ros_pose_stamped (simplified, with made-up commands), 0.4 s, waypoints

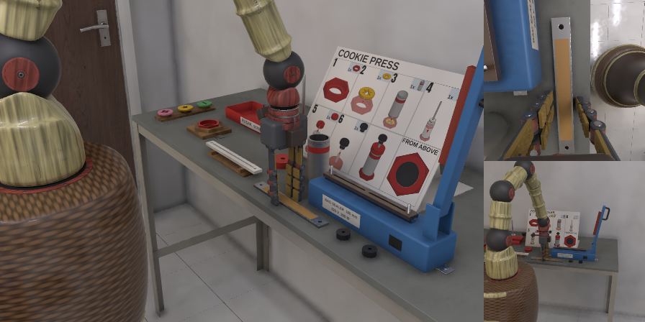R 514 -64 841, 1 0 -100, -100 -7 -1, 38. Base. Camera -62 -942 1385, 43 81 -40, 87 -49 -3
pose: {position: {x: 0.5144, y: -0.0640, z: 0.8411}, orientation: {x: -0.730, y: 0.683, z: -0.003, w: 0.002}}
gripper: {position: 0.0380}
base: {forward: 0.0000, left: 0.0000, turn_left: 0.000}

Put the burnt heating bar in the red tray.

pose: {position: {x: 0.5206, y: -0.0781, z: 0.9466}, orientation: {x: -0.730, y: 0.683, z: -0.004, w: 0.002}}
base: {forward: 0.0001, left: 0.0000, turn_left: 0.000}
